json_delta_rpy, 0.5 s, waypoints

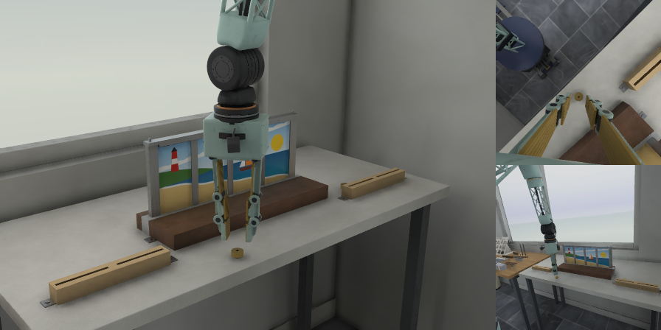R 657 170 69, -1 0 -100, 79 61 -1, 40. Base. Camera -198 885 567, 72 -62 -31, -65 -76 1

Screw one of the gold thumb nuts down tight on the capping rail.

{"arm": {"position": {"x": 1.0, "y": 0.0, "z": -26.0}, "rotation": {"roll": 0.1, "pitch": -0.4, "yaw": 0.0}}, "base": {"forward": 0.1, "left": 0.0, "turn_left": 0.0}}
